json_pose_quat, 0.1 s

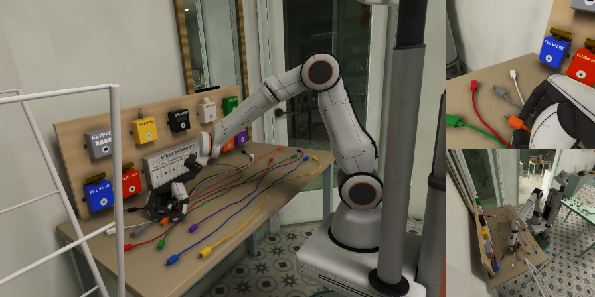R 545 364 -2, -20 37 -91, 88 47 0, 9, tips 25 44 154, 25 89 157, 9 61 105, -14 57 94, -30 56 84. Base. Camera -161 821 485, 65 -70 -30, -75 -65 -10
{"arm": {"position": [0.545, 0.364, -0.002], "rotation": [0.184, -0.503, -0.837, -0.113], "gripper": 0.009, "thumb": [0.025, 0.044, 0.154], "index": [0.025, 0.089, 0.157], "middle": [0.009, 0.061, 0.105], "ring": [-0.014, 0.057, 0.094], "little": [-0.030, 0.056, 0.084]}, "base": [0.000, 0.000, 0.000]}

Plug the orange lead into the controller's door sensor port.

{"arm": {"position": [0.545, 0.364, -0.004], "rotation": [0.184, -0.503, -0.837, -0.112], "gripper": 0.013, "thumb": [0.024, 0.041, 0.156], "index": [0.024, 0.090, 0.157], "middle": [0.009, 0.061, 0.104], "ring": [-0.014, 0.057, 0.093], "little": [-0.030, 0.056, 0.085]}}
